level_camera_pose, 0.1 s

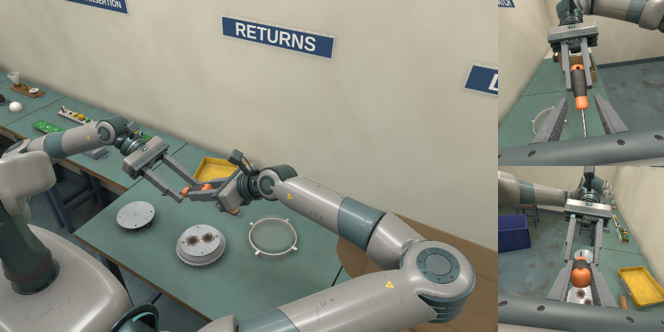R -138 649 696, -75 50 44, 51 0 86, 33. L -174 665 717, 77 44 -46, -51 0 -86, 56. Base. Camera 968, -1 63 78, 100 1 0
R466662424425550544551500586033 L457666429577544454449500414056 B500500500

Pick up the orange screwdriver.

R466662424425550544550500586000 L455666430
